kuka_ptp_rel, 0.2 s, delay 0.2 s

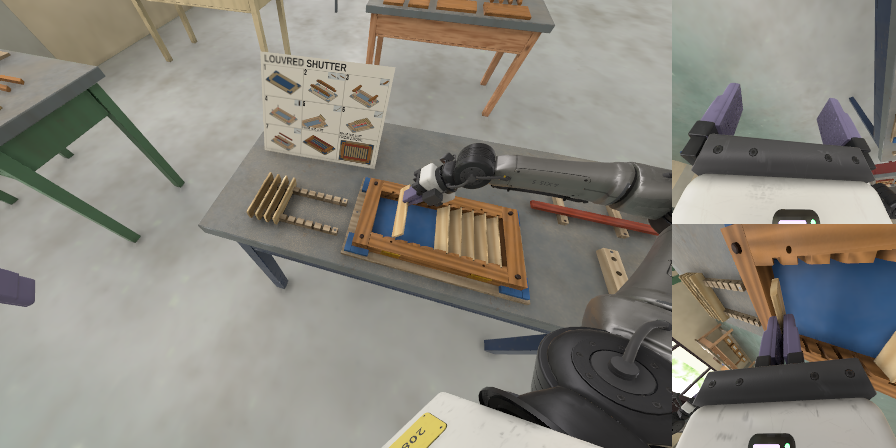R joints 55 92 -69 123 -90 44 78, 417 -408 93, 42 36 -83, -64 -54 -55, 5. L joints 117 56 -103 101 107 -97 45, 501 323 290, 0 0 -100, 0 -100 0, 94. Torso joints 307. Base. Head -33 60. Camera 216 -36 588, 42 -27 -87, -55 -84 0

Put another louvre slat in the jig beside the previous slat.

R: PTP_REL {A1 6.85, A2 5.82, A3 -11.01, A4 -1.52, A5 15.59, A6 -2.93, A7 -20.36}
R: GRIP(0.0)
L: PTP_REL {A1 -0.15, A2 0.07, A3 -0.07, A4 0.16, A5 -0.13, A6 0.20, A7 0.05}
SET_torso({t1 1.9})
